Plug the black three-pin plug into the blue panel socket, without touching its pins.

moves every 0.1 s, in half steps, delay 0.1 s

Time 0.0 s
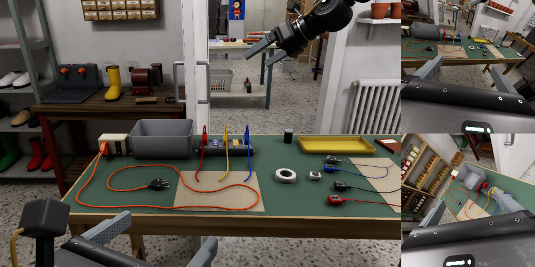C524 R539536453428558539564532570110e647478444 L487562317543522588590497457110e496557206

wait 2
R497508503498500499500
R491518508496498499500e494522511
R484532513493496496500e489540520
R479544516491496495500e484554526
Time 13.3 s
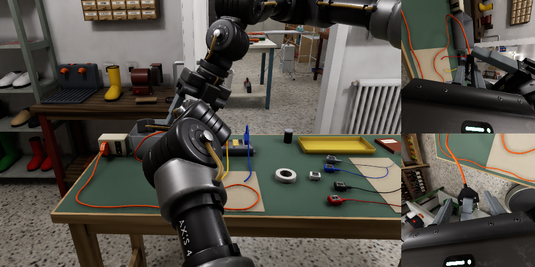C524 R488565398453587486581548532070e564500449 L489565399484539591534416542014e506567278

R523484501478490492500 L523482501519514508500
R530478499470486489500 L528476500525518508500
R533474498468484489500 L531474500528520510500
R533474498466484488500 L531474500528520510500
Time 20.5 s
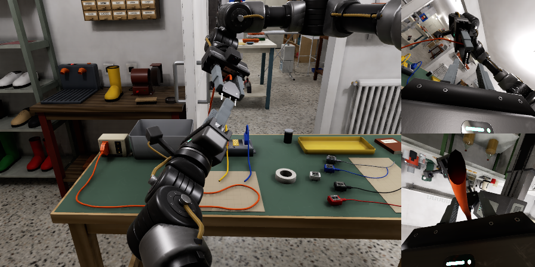C524 R515544400500535406587546517045e582508456 L509549386542461582551436443040e507573268

R491520542504528485500 L493508484
R490522546506532484500
R491522549507532482500
R489524551507534482500
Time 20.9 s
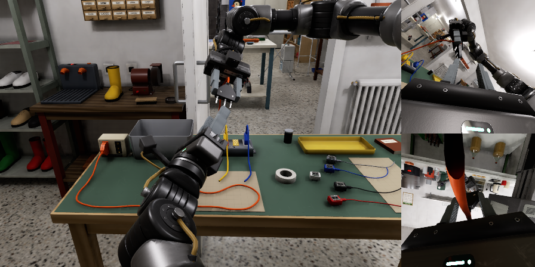C524 R513549409485540409594535499045e589511458 L508550384543461582551436443040e506573266

R489524551507534482500
R491524549507534482500e536498504
R489524551508534481500 Le505502504
R489524551508534481500
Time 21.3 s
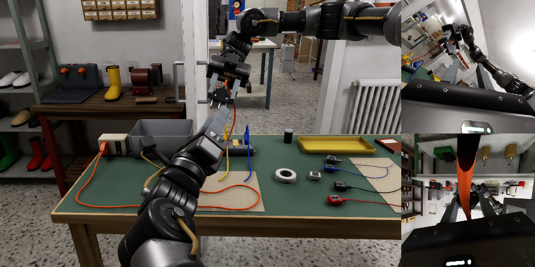C524 R510554419469547417595523478045e596511459 L508550384543461582551436443040e507573267

R491526552507534482500
R491524552507532482500 L498498499
R492526553507534482500
R491524552507534482500
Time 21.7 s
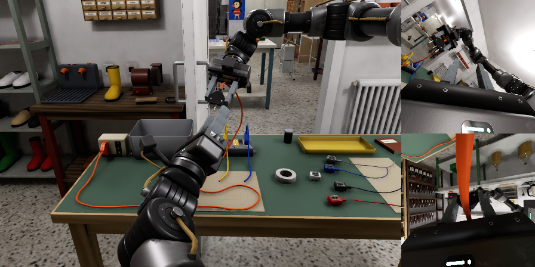C524 R509559430458555428589513457045e600512459 L508550384543461582551436443040e507573267

R492524551507534482500
R492524553508534481500
R492526553508534481500
R492524553507532482500
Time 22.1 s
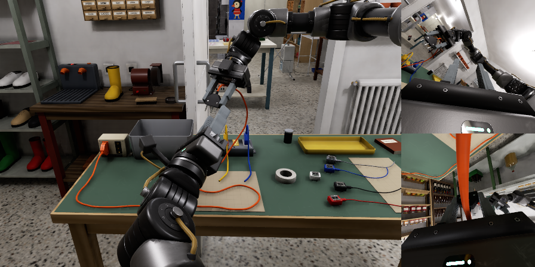C524 R507564441450564442578504437045e602512459 L508550384543461582551436443040e507573267

R495526553507532482500
R495524553508534481500
R495524553508534481500
R494524552507534482500e490492502
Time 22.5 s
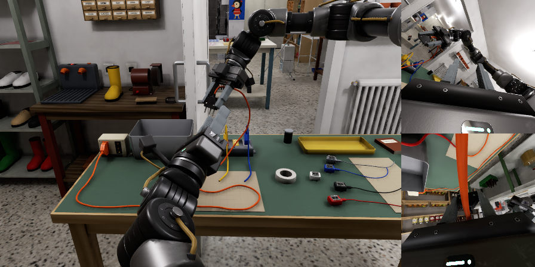C524 R506569452447574458561498421045e601512459 L508550384543461582551436443040e507573267

R495526553507534482500
R497524554507534482500
R497524554508532481500
R497524554508534481500
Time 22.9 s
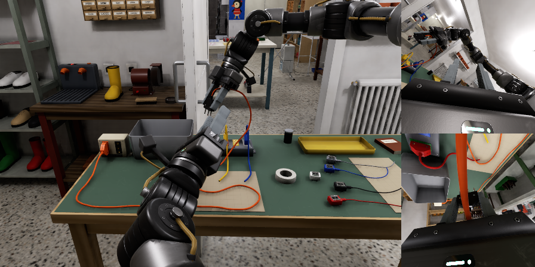C524 R505575464449582473540496409045e598511459 L508550384543461582551436443040e507574267

R495524553508534481500
R498524553508534481500
R498524553508532481500
R498524553507532482500
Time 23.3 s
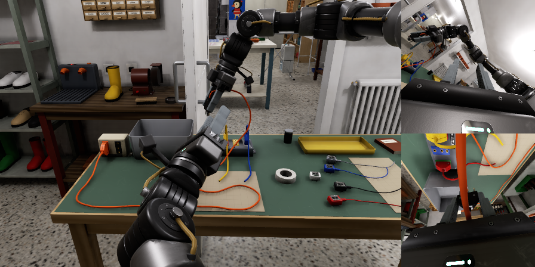C524 R504580475456589489517497402045e591512458 L508550384543461582551436443040e507574267

R498524547506530484500
R499524538506526487500
R498522527506518489500
R502518517504512493500
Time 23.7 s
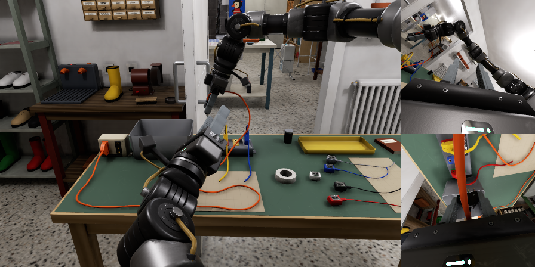C524 R504585483464593500499499400045e583512456 L508550384543461582551436443040e507574267

R501512508
hold
hold
hold
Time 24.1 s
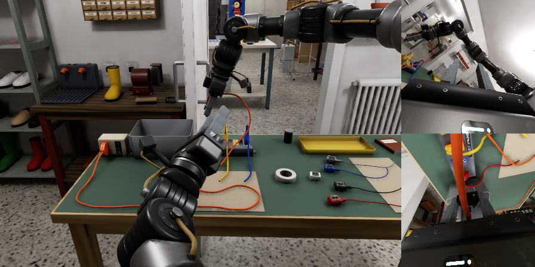C524 R504586484465594501497500400045e582513456 L508550384543461582551436443040e507574267

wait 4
R507502501500502500500
R516508503
R528518507500504500500
R534528509500506500500
